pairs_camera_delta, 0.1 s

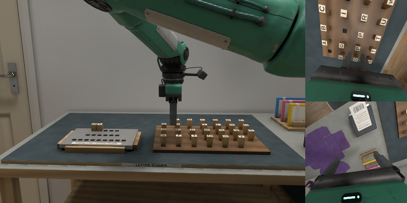R 620 -101 776, 1 98 21, -95 -6 30, 110. L 65 58 805, 1 97 23, -6 23 -97, 29. Base. Camera 320, -1 -98 -22

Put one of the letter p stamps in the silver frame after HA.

R: position x=+0 y=+0 z=+0 rotation rx=+0.0 ry=+0.0 rz=-0.1 | L: position x=+17 y=+7 z=-2 rotation rx=+0.0 ry=+0.1 rz=-0.3 | base forward=+0 left=+0 turn_left=+0.0
